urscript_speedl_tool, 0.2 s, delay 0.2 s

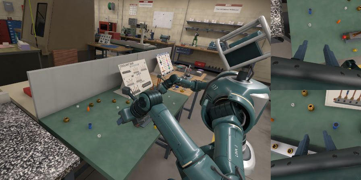R 176 482 994, -68 73 11, 16 0 99, 38. L -7 379 507, -37 79 49, 80 0 60, 45. Base. Camera 586, 4 42 91, 99 -10 0

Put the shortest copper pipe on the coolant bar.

speedl(in_tool([0.014, 0.209, 0.019, -0.45, -0.07, 0.49]), a=5) # right
rq_move(166) # right
speedl(in_tool([0.000, 0.000, 0.000, 0.00, 0.00, 0.00]), a=5) # left
rq_move(150) # left
set_base([0.000, 0.000, 0.00])
